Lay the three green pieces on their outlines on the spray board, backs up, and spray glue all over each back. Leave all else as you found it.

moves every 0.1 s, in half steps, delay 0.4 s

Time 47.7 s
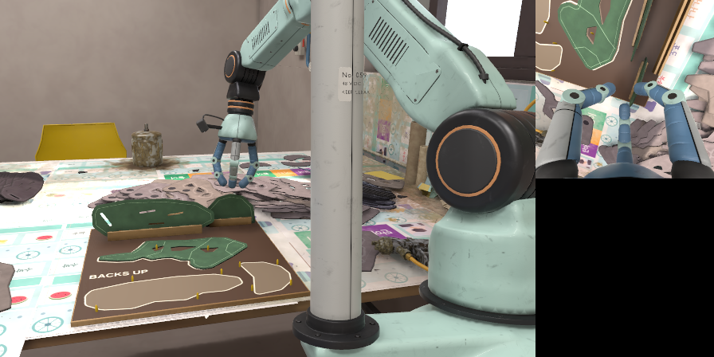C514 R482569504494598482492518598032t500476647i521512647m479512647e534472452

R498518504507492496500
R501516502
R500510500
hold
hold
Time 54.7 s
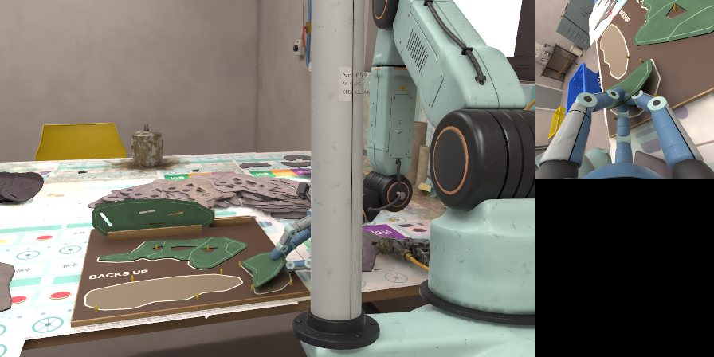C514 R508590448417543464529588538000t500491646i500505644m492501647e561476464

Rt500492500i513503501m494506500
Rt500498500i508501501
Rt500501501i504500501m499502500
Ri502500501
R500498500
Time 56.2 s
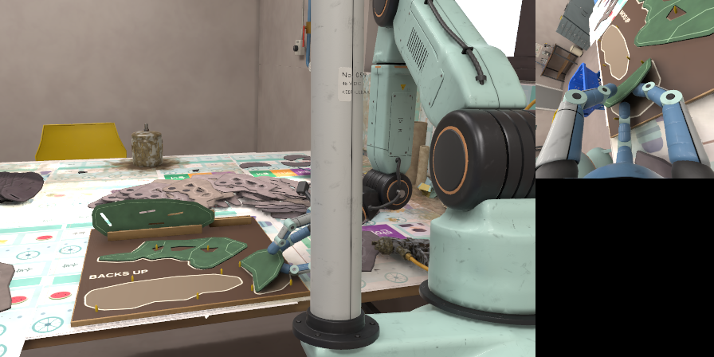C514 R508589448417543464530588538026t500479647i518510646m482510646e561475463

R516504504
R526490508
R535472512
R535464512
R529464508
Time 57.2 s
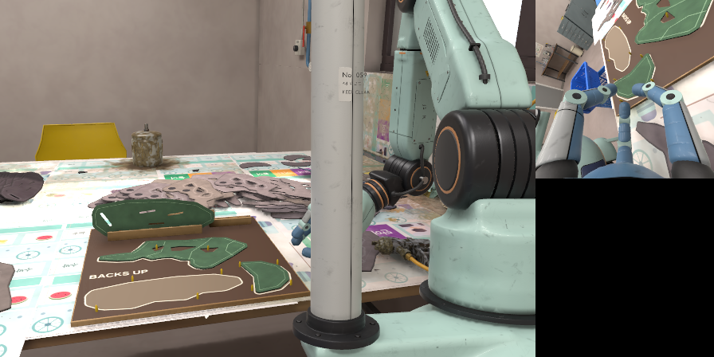C514 R520582451417543465530588538026t500479647i518510646m482510646e569469460

R495500503503498501500t500497500i503502500m497502500
R483496510506494499500
R463492520513486494500
R441486531520478490500
R420480542528472488500
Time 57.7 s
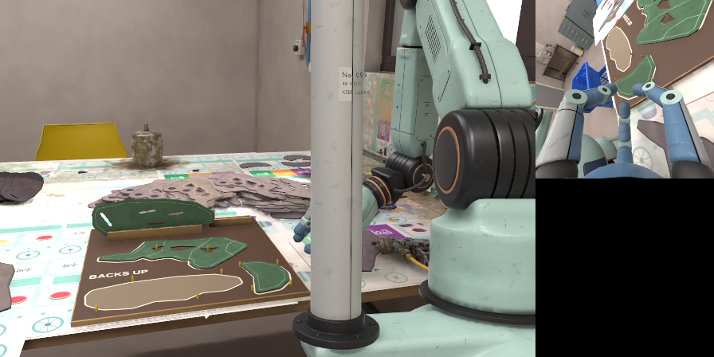C514 R520581451417543464529588538026t500479647i518510646m482510646e570468459

R405476551534466486500
R396474556536462485500
R396476556536462485500
R392474556538462486500
R393474555538462486500
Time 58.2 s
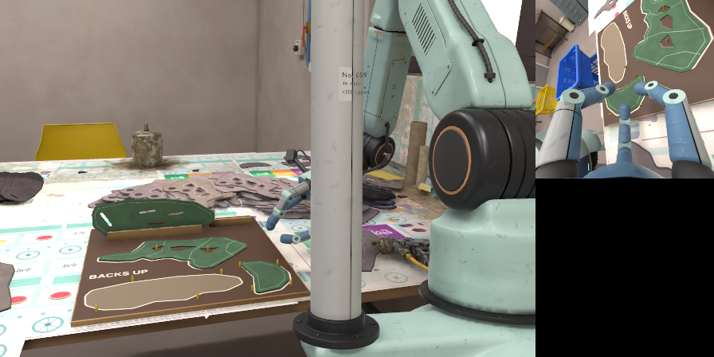C514 R505578459429557458526577559032t500476647i521512647m479512646e560463453

R395476554538462486500
R397480551536464485500
R397480551536464485500
R396480552537464487500
R404486546535466488500
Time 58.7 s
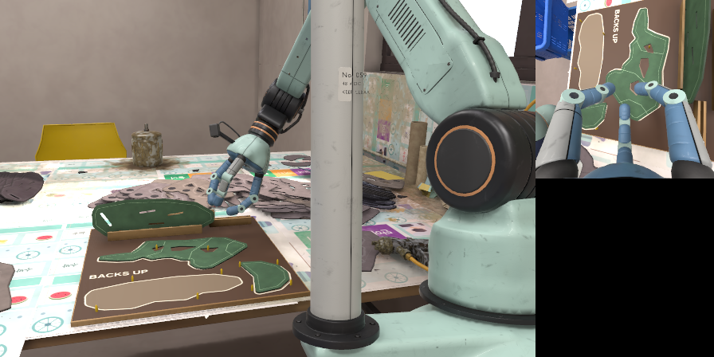C514 R476572474455580460507548587032t500476647i521512647m479512646e543462447

R413494541530470489500
R432506530523476491500
R453516519516484495500
R475520508510492497500
R489518502
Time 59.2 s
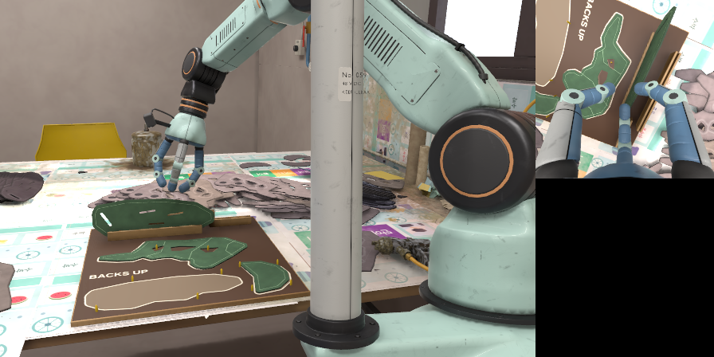C514 R450567488478595478480518596032t500476647i521512647m479512646e525473446

R497514499
hold
hold
hold
R500504500t500505500i496497500m504498500
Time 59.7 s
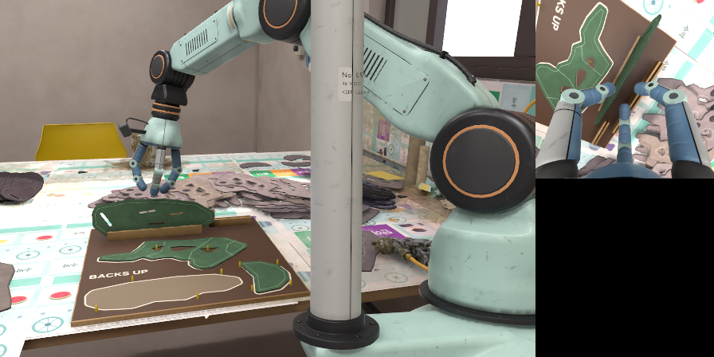C514 R440571491484598485471509595032t500476647i521512647m479512646e514484447

R499508498
R500514496t500505500i496498500m504498500
R500520493t500505500i496498500m504498500
R499526491503500501500t500505500i496498500m504498500
R497528490t500505500i496497500m504498500
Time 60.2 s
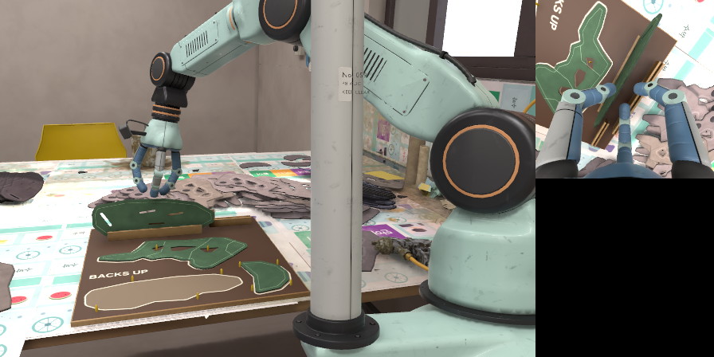C514 R440572491484598485471509595028t500478647i519511647m481511646e514484447

R498522492500502500500t500505500i495497500m504497500
R500516496t500505500i495497500m504497500
R501508497t500505500i495498500m504497500
Rt500505500i495497500m504498500
Rt500500499i499499500m505497500
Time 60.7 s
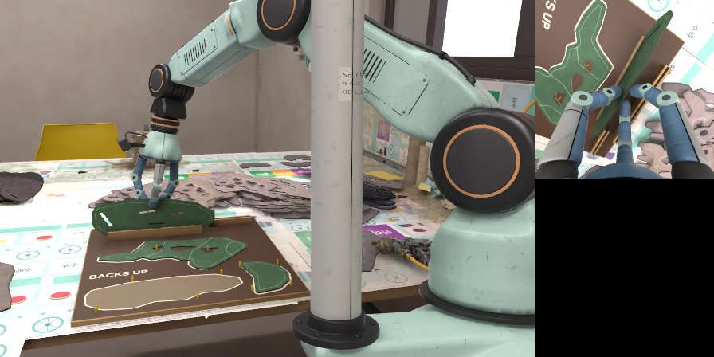C514 R440578489483598486471508595014t500486647i514508647m486508647e514484447

Rt500499499m505497499
Rm506496499
Rt500508497i491494495m508495495
R498494501t500520489i476486483m522487483
R498484501t500530479i466480468m532481467
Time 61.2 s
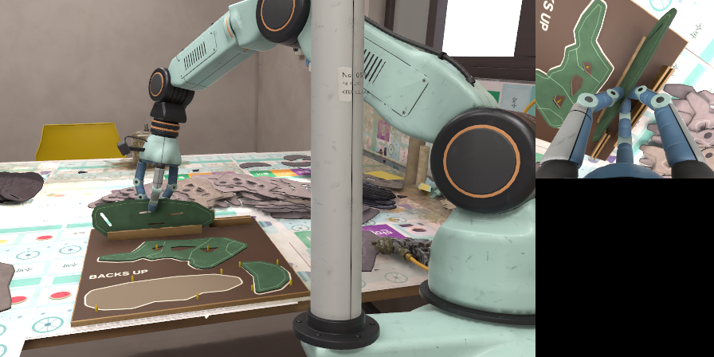C514 R440579489483598486471509595005t500489647i509506648m491506647e513485447

R500470500t500531477i465479464m534479463
R501460497497500499500
R503456486486500497500
R508458471476498491500
R514470454465498488500
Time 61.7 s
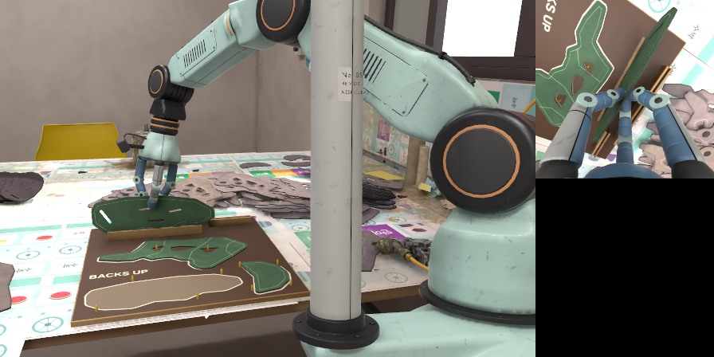C514 R440577489483598486471509595000t500492646i506504645m495504645e514484447

R519482439457498486500
R523498425450496483500
R526514416447496483500
R528530408447498483500
R531540404448498484500
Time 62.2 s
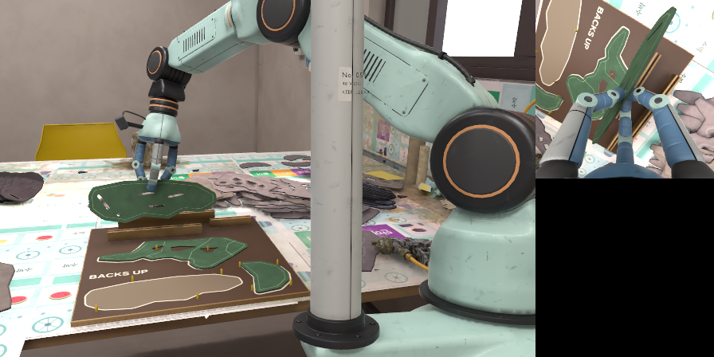C514 R443567480490594466472530591000t500492646i505504645m496504645e514484447

R530544407451498485500
R528542415457498486500
R524540424465498488500
R520538436473498491500
R517532450481498493500
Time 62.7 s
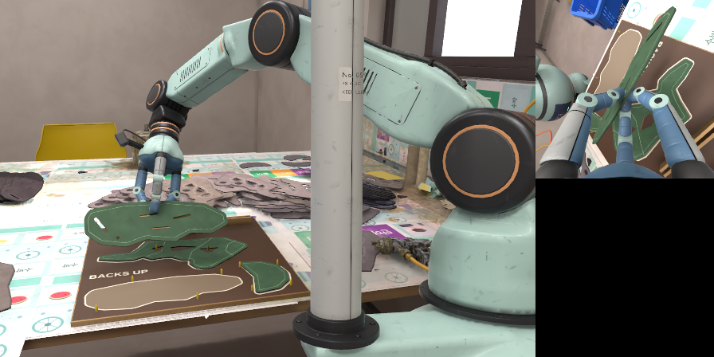C514 R451572455504569428478571567000t500492646i505504645m496504645e510493449

R512526462488500496500
R508518474492500498500
R506512482495500499500
hold
hold
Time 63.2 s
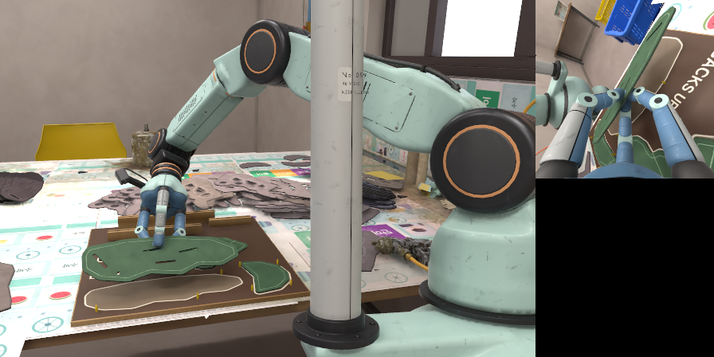C514 R456581437511548413484587546000t500492646i505504645m496504645e507501450

hold
R500504500499500498500
R500510500
R502518499496500498500
R503524498496502498500
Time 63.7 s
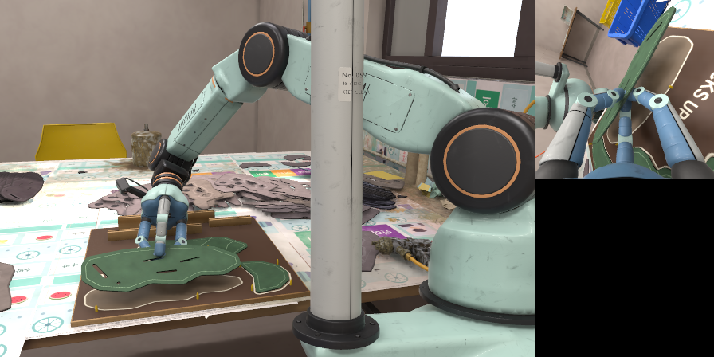C514 R457583434511545411485589543000t500492646i505504645m496504645e506502450

R501526497496502498500
R499520498
R500514500
R502508499
hold
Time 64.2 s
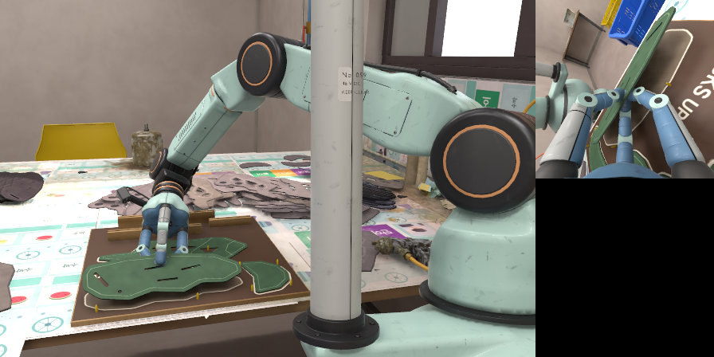C514 R458588434511542410487590541000t500492646i505504645m496504645e506505450

R500500500
hold
hold
Rt500523484i472483475m527483475
Rt500508495i489494493m510494493
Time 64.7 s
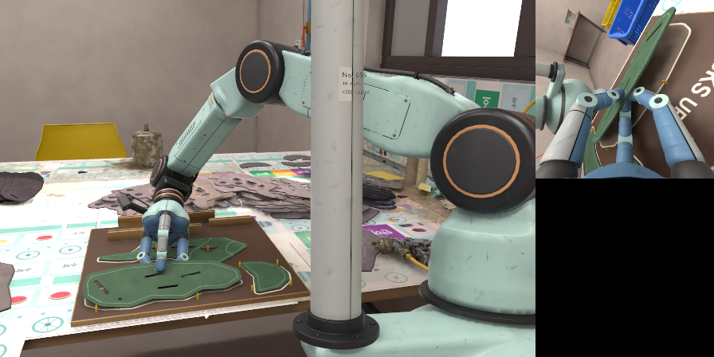C514 R458590434511542410487591540000t500492646i505504645m496504645e505508451

R500498500t500499500i501500500m499500500
Rt500497500i503501500m498501500
Rt500496500i504502500m496502500
Rt500489500i510505500m490505500
Rt500488500m489505500
